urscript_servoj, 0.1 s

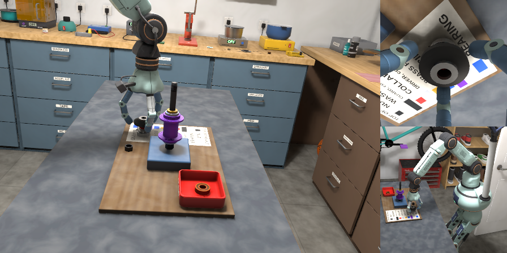R joints -24 38 96 -4 42 -90, 477 212 911, -1 -1 -100, -44 90 0, 62, tips 0 -39 147, 34 19 147, -34 19 146. Torso joints 304. Base. Camera 606 -622 1271, 0 92 -40, 99 4 9
servoj([-0.4102, 0.6636, 1.6709, -0.0661, 0.7315, -1.5732])
rq_move(145)
set_thumb([0.000, -0.039, 0.147])
set_index([0.034, 0.019, 0.147])
set_middle([-0.034, 0.019, 0.146])
set_torso([0.304])
set_base([0.000, 0.000, 0.0000])

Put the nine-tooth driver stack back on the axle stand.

servoj([-0.4092, 0.6973, 1.6750, -0.0694, 0.6909, -1.5699])
rq_move(144)
set_thumb([0.000, -0.039, 0.146])
set_index([0.034, 0.019, 0.146])
set_middle([-0.034, 0.020, 0.146])
set_base([0.000, 0.000, 0.0001])
